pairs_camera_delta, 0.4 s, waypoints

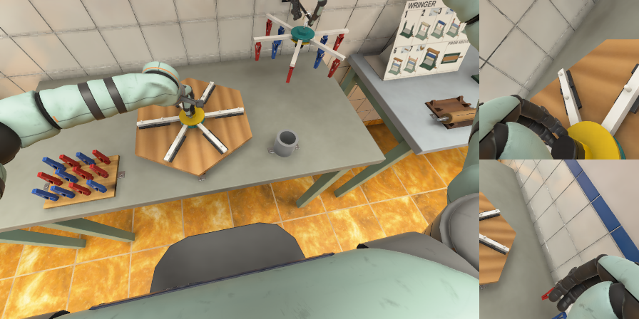R 153 -337 452, -2 48 88, -71 -62 32, 26, tips 13 20 105, 18 59 105, 3 59 105. L -159 -160 612, -1 48 88, -1 88 -48, 34, tips 18 -17 104, 18 -63 105, 3 -64 105. Base. Camera 587, 2 -48 -88

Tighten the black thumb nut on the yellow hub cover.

R: position x=+1 y=+0 z=+0 grip=-1 thumb thumb_x=+0 thumb_y=+0 thumb_z=+0 index index_x=+0 index_y=+0 index_z=+0 middle middle_x=+0 middle_y=+0 middle_z=+0 | L: position x=+1 y=-3 z=+0 rotation rx=+1.0 ry=-21.4 rz=-39.0 grip=+1 thumb thumb_x=-5 thumb_y=+0 thumb_z=+0 index index_x=+0 index_y=+1 index_z=+0 middle middle_x=+1 middle_y=+2 middle_z=+1 | base forward=+0 left=+0 turn_left=+0.0
